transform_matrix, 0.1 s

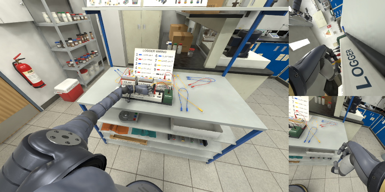R 499 -300 300, 0 35 -94, 100 0 0, 15, tips 17 26 106, 17 68 108, 6 44 74, -9 40 66, -22 39 60. L 683 316 85, 94 -23 -23, 20 97 -15, 0, tips 16 -36 106, 19 -55 108, 7 -45 62, -10 -43 56, -22 -42 51. Base. Head 31 42. Camera 122 43 570, 64 38 -67, 52 -86 0
right matrix: -0.003 1.000 -0.003 0.499 0.938 0.004 0.346 -0.300 0.346 -0.002 -0.938 0.300; gripper: 0.015; thumb: 0.017 0.026 0.106; index: 0.017 0.068 0.108; middle: 0.006 0.044 0.074; ring: -0.009 0.040 0.066; little: -0.022 0.039 0.060
left matrix: -0.261 0.199 0.945 0.683 -0.093 0.969 -0.229 0.316 -0.961 -0.148 -0.235 0.085; gripper: 0.000; thumb: 0.016 -0.036 0.106; index: 0.019 -0.055 0.108; middle: 0.007 -0.045 0.062; ring: -0.010 -0.043 0.056; little: -0.022 -0.042 0.051
base: 0.000 0.000 0.000
head: 0.542 0.734

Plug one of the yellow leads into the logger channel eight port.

right thumb: 0.017 0.026 0.107; index: 0.018 0.068 0.108; middle: 0.007 0.044 0.074; ring: -0.009 0.041 0.065; little: -0.021 0.039 0.060
left matrix: -0.262 0.198 0.945 0.683 -0.093 0.969 -0.228 0.316 -0.961 -0.147 -0.236 0.082; thumb: 0.020 -0.054 0.095; index: 0.023 -0.037 0.096; ring: -0.010 -0.042 0.056; little: -0.021 -0.042 0.051
